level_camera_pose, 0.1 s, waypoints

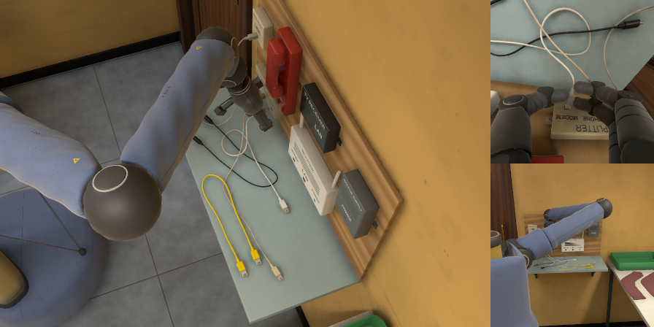R 32 1162 886, 25 94 24, -52 -8 85, 6, tips 0 -17 159, 15 11 160, -15 13 161. Base. Camera 1238, 0 85 53, 100 0 0
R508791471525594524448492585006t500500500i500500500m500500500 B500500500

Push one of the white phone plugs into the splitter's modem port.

R509791472525594524448492585000t500502499i500499499m500497499
